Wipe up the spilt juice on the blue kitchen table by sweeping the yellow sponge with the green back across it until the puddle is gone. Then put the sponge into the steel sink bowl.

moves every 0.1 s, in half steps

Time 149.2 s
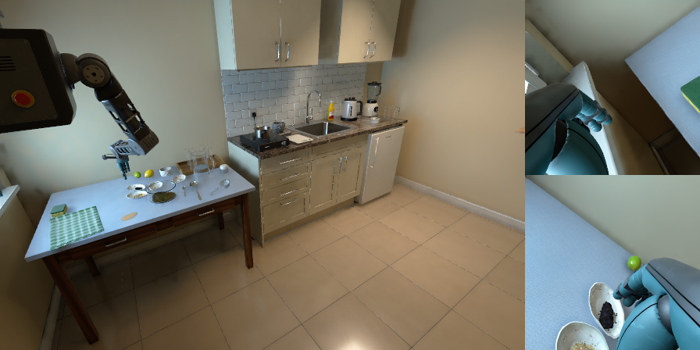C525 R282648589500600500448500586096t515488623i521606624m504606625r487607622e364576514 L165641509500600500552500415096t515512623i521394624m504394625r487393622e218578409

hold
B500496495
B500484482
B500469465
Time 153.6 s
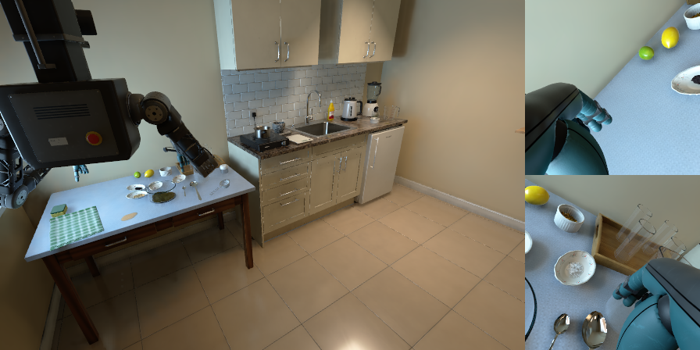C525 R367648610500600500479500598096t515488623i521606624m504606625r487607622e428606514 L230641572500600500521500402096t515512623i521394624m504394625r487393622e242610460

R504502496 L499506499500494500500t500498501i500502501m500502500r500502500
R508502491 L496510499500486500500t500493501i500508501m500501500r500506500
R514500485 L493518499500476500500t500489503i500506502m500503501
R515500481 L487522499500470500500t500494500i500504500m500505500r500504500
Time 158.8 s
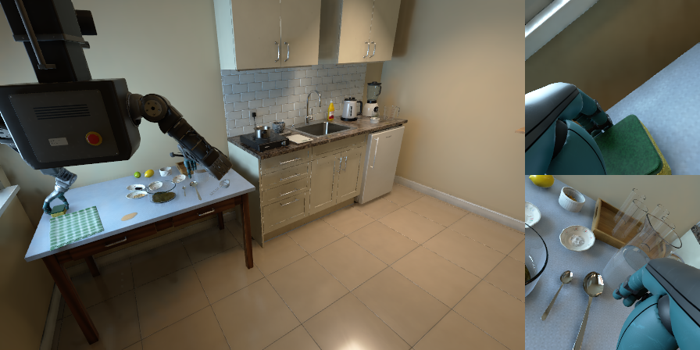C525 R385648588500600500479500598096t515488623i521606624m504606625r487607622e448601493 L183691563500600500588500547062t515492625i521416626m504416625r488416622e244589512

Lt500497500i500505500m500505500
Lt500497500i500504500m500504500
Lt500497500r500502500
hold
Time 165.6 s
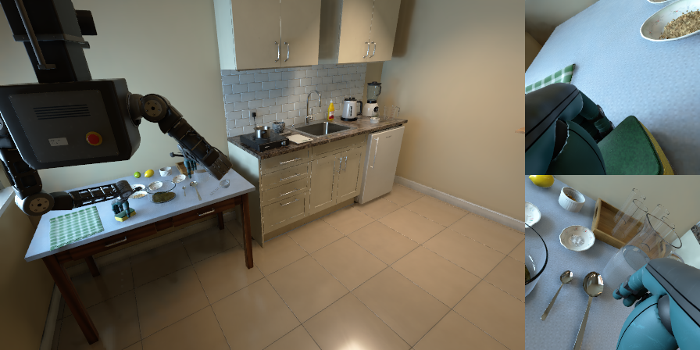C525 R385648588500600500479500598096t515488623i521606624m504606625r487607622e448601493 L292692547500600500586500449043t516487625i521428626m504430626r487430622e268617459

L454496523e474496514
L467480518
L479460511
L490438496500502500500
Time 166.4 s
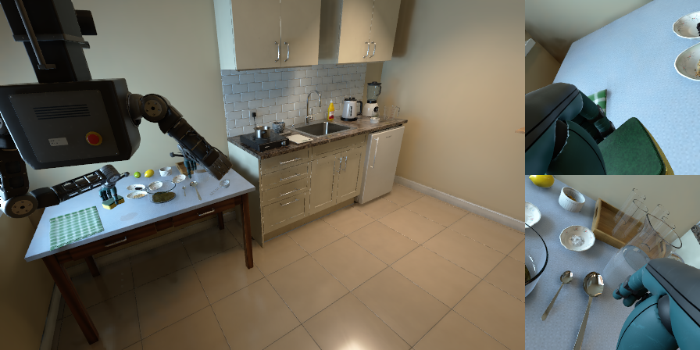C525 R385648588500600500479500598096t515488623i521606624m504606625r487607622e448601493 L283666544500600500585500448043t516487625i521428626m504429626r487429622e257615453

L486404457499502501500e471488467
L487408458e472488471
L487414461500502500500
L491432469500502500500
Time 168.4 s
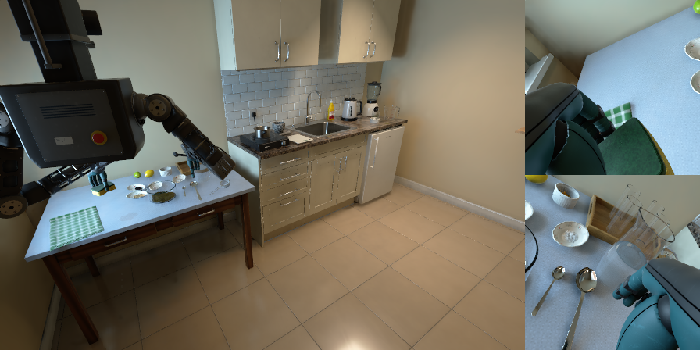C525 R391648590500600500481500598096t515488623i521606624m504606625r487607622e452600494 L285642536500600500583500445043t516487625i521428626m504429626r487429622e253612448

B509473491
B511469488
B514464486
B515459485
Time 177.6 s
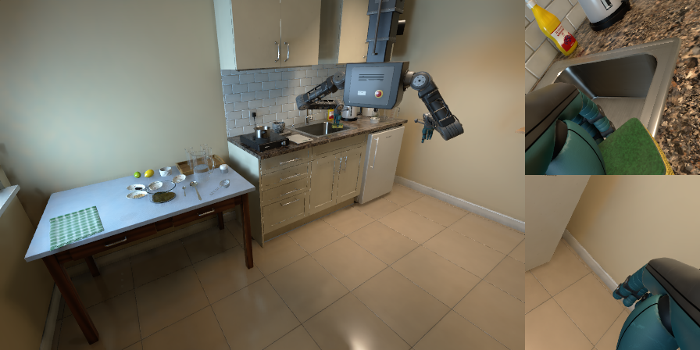C525 R805648705500600500566500575096t515488623i521606624m504606625r487607622e767600598 L666639806500600499476499403043t516487625i521428626m504429626r487429622e576577749

L438514584503516500500
L437520581500516500500
L439526580500516500500e491456524
L440538575500516500500e500462530
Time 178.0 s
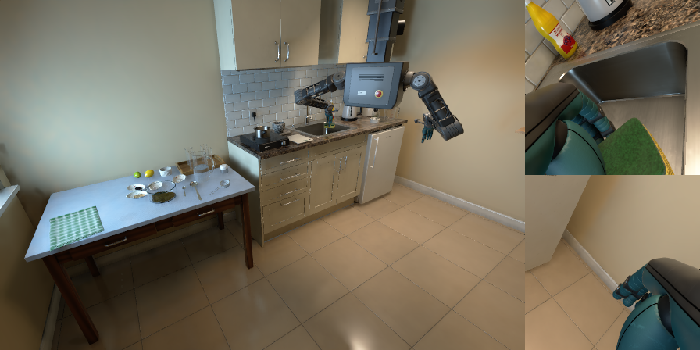C525 R805648705500600500566500575096t515488623i521606624m504606625r487607622e767600598 L653643825500600500464500407043t516487625i521428626m504429626r487429622e572567752

L443550570500516500500e508470535
L450562565501516499500e517480541
L452572559503514500500e527498542
L459580549501514501500e532522530
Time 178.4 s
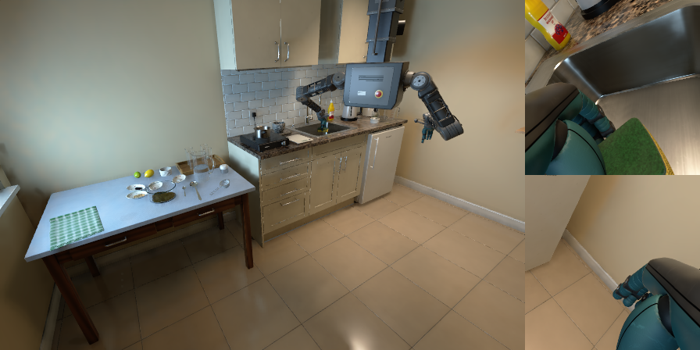C525 R805648705500600500566500575096t515488623i521606624m504606625r487607622e767601598 L640659841500600500452500412043t516487625i521428626m504429626r487429622e576562761

L467588538500516500500e539544523
L477592525500514500500
L482588519500514500500
L488586513501514501500
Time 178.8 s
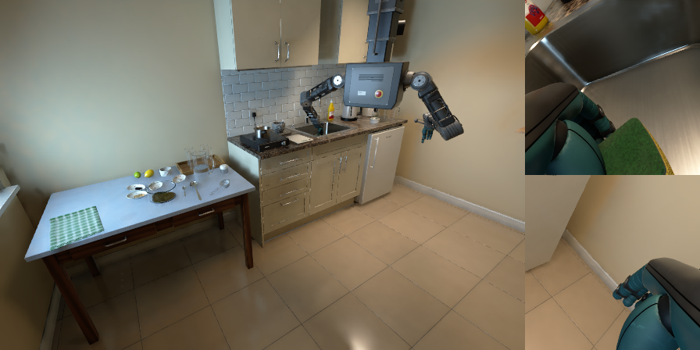C525 R805648705500600500566500575096t515488623i521606624m504606625r487607622e767600598 L635678846500600499443500418043t516487625i521428626m504429626r487429622e585573765

L493584510501514501500
L496576502500510500500
L499556499500506500500
L497540500
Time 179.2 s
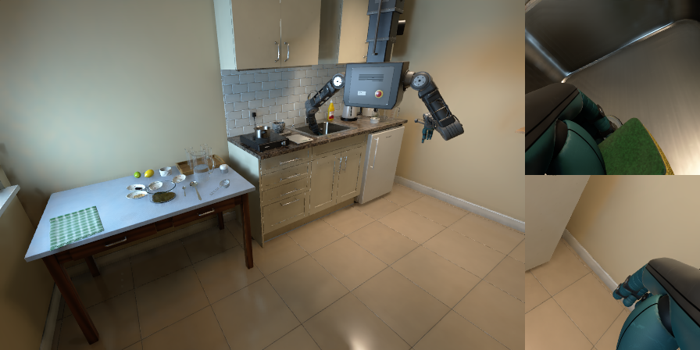C525 R805648705500600500566500575096t515488623i521606624m504606625r487607622e767601598 L635691846501600499438500422043t516487625i521428626m504429626r487429622e597588763

L499534501
L500524500
hold
hold
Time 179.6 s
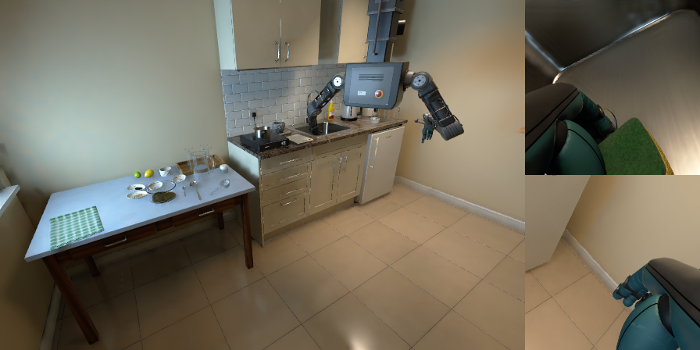C525 R805648705500600500566500575096t515488623i521606624m504606625r487607622e767600598 L635696847500600499438500422043t516487625i521428626m504429626r487429622e602592762

hold
hold
hold
Lt499495500i500500499m500499500r500499500
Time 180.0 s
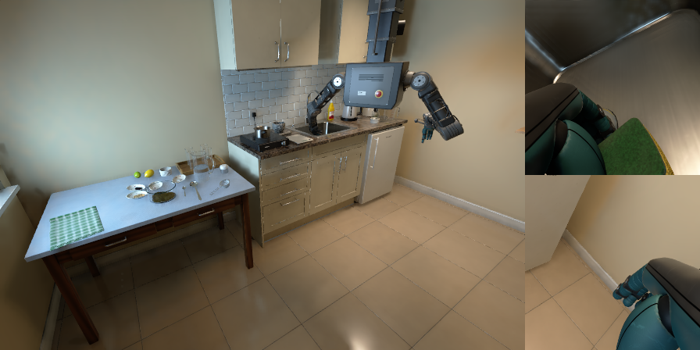C525 R805648705500600500566500575096t515488623i521606624m504606625r487607622e767600598 L635696847500600500438500422043t516487625i521428626m504429626r487429622e602592762

Lt499502500i500491500m500490500r500490500
Lt499510500i500482500m500482500r501485500
Lt499511500i500482500m500481499r501482499
Lt500510499i500487499m500486498r501484498
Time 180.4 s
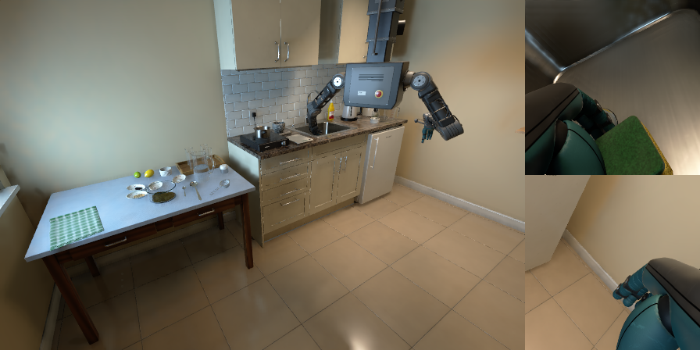C525 R805648705500600500566500575096t515488623i521606624m504606625r487607622e767600598 L635696847500600500438500422073t515497625i521409626m504410626r488411622e601592762

Lt500505499i500495499m500494499r500491499
Lr500497500
hold
L499488501t500499500r500501500
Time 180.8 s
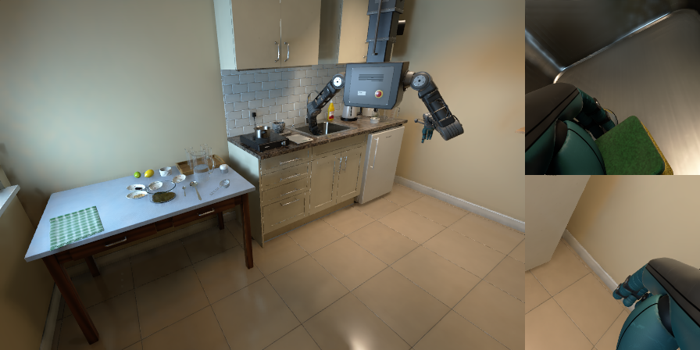C525 R805648705500600500566500575096t515488623i521606624m504606625r487607622e767600598 L635696847500600500438500422079t515500624i521406625m504406625r488405622e601592762

L499470501
L499448501
L500432500
L503416497
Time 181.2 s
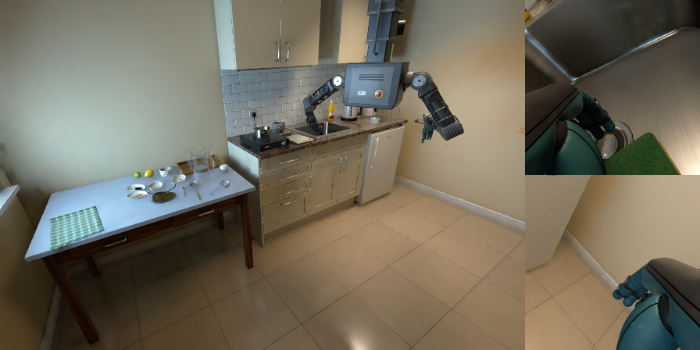C525 R805648705500600500566500575096t515488623i521606624m504606625r487607622e767600598 L635684847500600500438500422078t515500624i521406625m504406625r488406621e592583763

L501402493
L502394489
L505392483500500500500
L508396480
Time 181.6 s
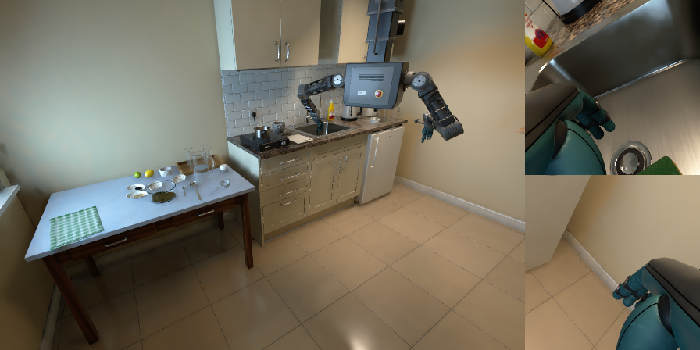C525 R805648705500600500566500575096t515488623i521606624m504606625r487607622e767600598 L635664845499600501438500422078t515500624i521406625m504406625r488406621e580559768

L511400477
L511416477
L509440478
L504466484
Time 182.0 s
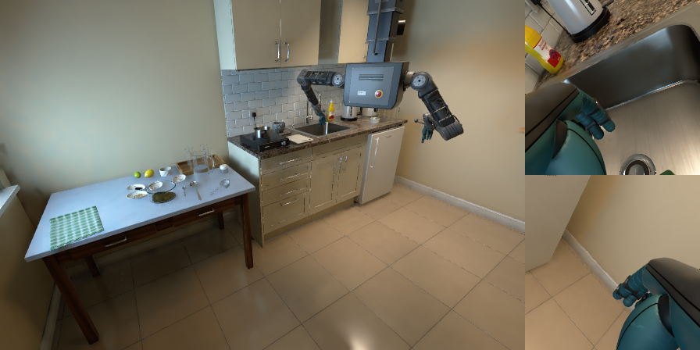C525 R805648705500600500566500575096t515488623i521606624m504606625r487607622e767600598 L637645840499600501437500422078t515500624i521406625m504406625r488406621e582533773

L501486493499500499500
hold
hold
hold
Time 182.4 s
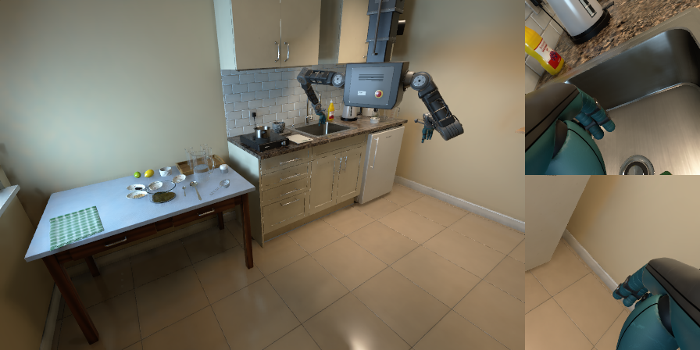C525 R805648705500600500566500575096t515488623i521606624m504606625r487607622e767600598 L637644839500600500437500422078t515500624i521406625m504406625r488406621e582530774

hold
hold
hold
hold
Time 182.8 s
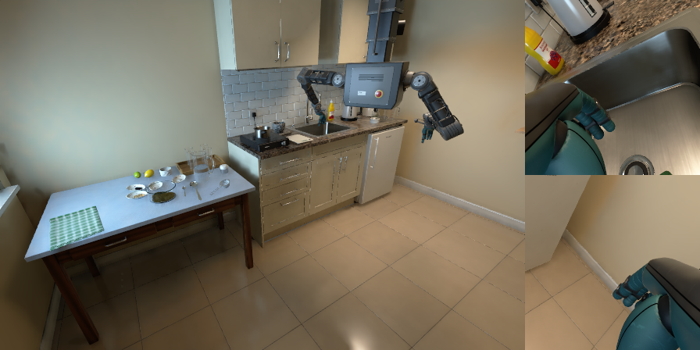C525 R805648705500600500566500575096t515488623i521606624m504606625r487607622e767600598 L637644839500600500437500422078t515500624i521406625m504406625r488406621e582530774

hold
hold
hold
hold
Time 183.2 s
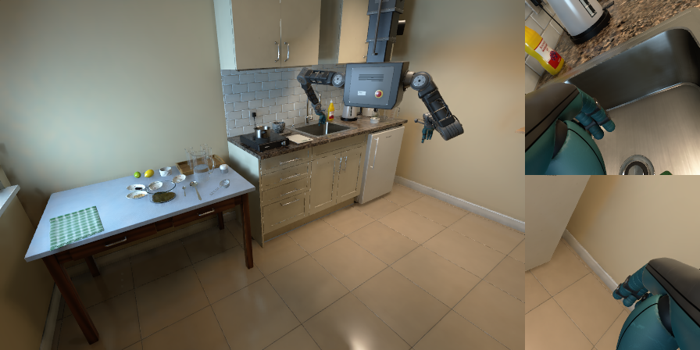C525 R805648705500600500566500575096t515488623i521606624m504606625r487607622e767600598 L637644840500600500437500422078t515500624i521406625m504406625r488406621e582530774

hold
hold
hold
hold
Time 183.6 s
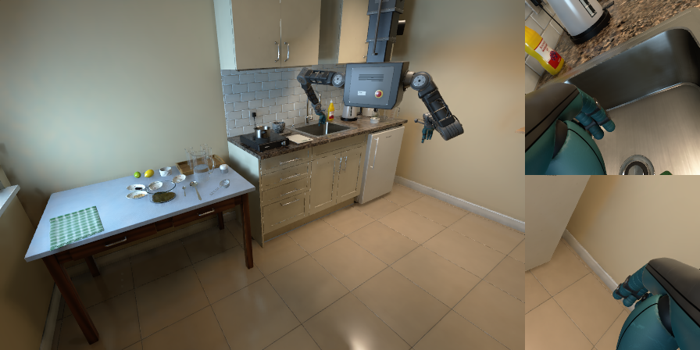C525 R805648705500600500566500575096t515488623i521606624m504606625r487607622e767600598 L637644839500600500437500422078t515500624i521406625m504406625r488406621e582530774

done
